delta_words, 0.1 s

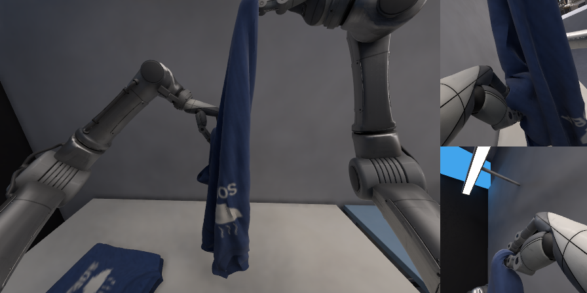R 64 -162 390, -95 30 4, -21 -76 61, 0, tips 17 39 135, 25 54 136, 9 57 138, -11 52 132. L -10 150 445, 24 96 -16, -95 20 -23, 0, tips 17 -40 135, 26 -54 136, 4 -52 135, -11 -52 131. Base. Head 0 20. Camera 685, 0 35 94, 100 0 0

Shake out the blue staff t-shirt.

R right 11 down 2 away 6 tipaway 2 cw 6 tipright 1t506543478i494477488m496483490r500500500 L left 13 up 14 away 10 tipaway 2 ccw 6 tipright 2t506460479i492523488m501511494r500500500 E500500
